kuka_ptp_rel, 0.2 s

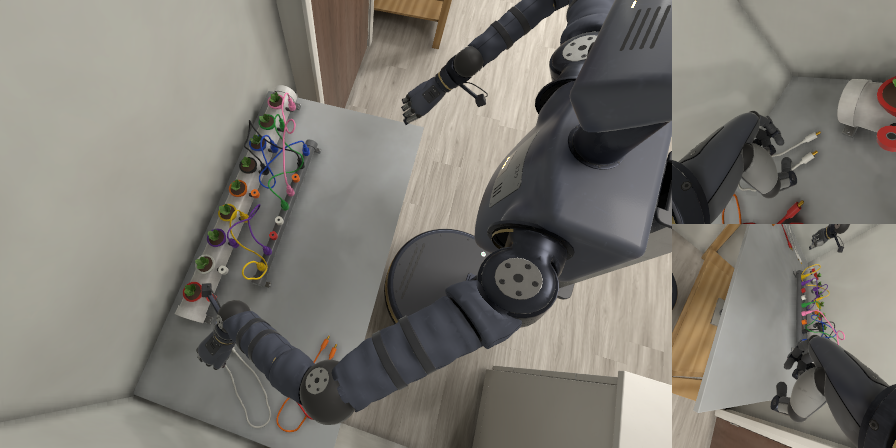R joints 57 85 -100 128 31 -18 -4, 383 -282 141, 40 -15 -90, 34 94 0, 11, tips 18 28 106, 18 66 108, 6 43 74, -10 40 66, -21 39 60. L joints 75 55 -112 66 52 -55 103, 577 551 94, 0 0 -100, -40 -92 0, 10, tips 18 -29 107, 18 -65 108, 6 -43 74, -10 -41 66, -21 -39 60. Torso joints 780. Base. Camera 249 414 1106, 19 -28 -94, -90 -43 -5

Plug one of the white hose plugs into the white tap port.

R: PTP_REL {A1 0.01, A2 0.02, A3 -0.02, A4 -0.05, A5 0.06, A6 0.08, A7 -0.07}
R: GRIP(11.4)
L: PTP_REL {A1 -3.06, A2 -3.61, A3 0.78, A4 -5.46, A5 1.13, A6 -0.52, A7 2.80}
L: GRIP(10.3)
